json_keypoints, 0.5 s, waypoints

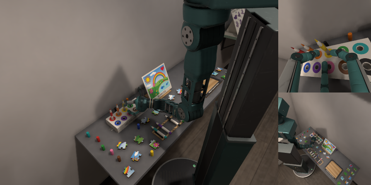R 410 -218 92, 82 -26 -51, -57 -31 -76, 35, tips 0 -25 153, 23 13 152, -22 13 152. Base. Camera 204 564 873, 12 -76 -64, -99 -11 -7
{"arm": {"points": [311.7, -186.8, 152.5, 426.0, -209.3, 112.8, 394.9, -226.6, 71.0], "thumb": [0.0, -25.4, 152.6], "index": [22.7, 13.1, 152.5], "middle": [-22.2, 12.8, 152.2]}, "base": [0.0, 0.0, 0.000]}

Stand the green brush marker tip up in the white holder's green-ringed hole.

{"arm": {"points": [262.2, -186.8, 177.1, 364.1, -210.8, 115.7, 339.6, -219.8, 89.6], "thumb": [0.0, -16.2, 149.4], "index": [11.2, 7.1, 148.3], "middle": [-11.4, 6.2, 148.0]}, "base": [0.1, 0.0, -0.001]}
